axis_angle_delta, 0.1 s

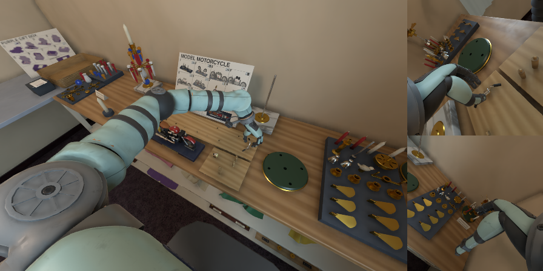R 377 -456 1149, 0 0 -100, 100 0 0, 81, tips 13 -10 103, 18 89 104, 3 90 105. L 550 84 838, 0 11 -99, 1 99 11, 22, tips 13 -22 104, 20 -57 105, 6 -57 105. Base. Head 30 44. Camera 128 39 1365, 53 36 -77, 49 -87 -6

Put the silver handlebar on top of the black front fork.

left position: 0.0 0.0 0.0; rotation: 0.65 0.76 -0.04 0.1; gripper: 2.2; thumb: 0.0 0.0 0.0; index: 0.0 0.0 0.0; middle: 0.0 0.0 0.0
base: 0.0 0.0 0.0
